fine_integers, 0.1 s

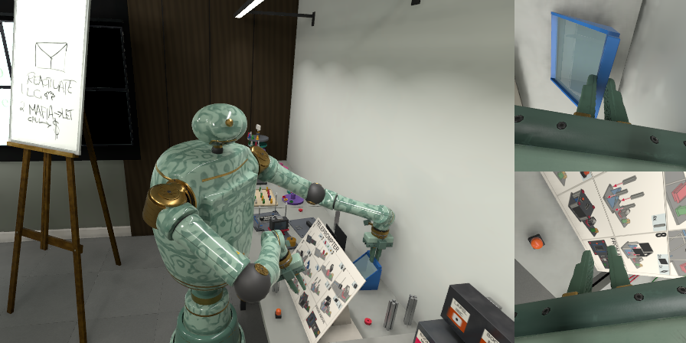R 349 79 148, 44 25 -86, 75 43 50, 20. L 536 466 111, 0 0 -100, 82 57 0, 12. Base. Camera 656 -814 919, -46 82 -35, 87 50 4
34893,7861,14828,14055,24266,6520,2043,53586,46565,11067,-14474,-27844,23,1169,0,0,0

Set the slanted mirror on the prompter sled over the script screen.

34881,7889,14833,14053,24266,6517,2043,53547,46645,11207,-14471,-27845,50,27,0,-11,-1
